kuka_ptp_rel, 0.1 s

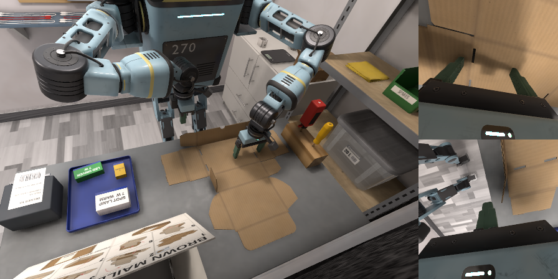R joints 103 35 -107 137 78 -78 19, 269 -122 101, 0 1 -100, 99 -11 0, 0. L joints 103 19 -121 93 90 -59 68, 446 90 15, 0 0 -100, -9 -100 0, 100. Torso joints 501. Base. Camera 793 -343 673, -53 37 -76, 44 89 12

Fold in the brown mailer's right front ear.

R: PTP_REL {A1 -0.01, A2 0.01, A3 0.00, A4 -0.07, A5 0.00, A6 0.02, A7 -0.08}
R: GRIP(0.1)
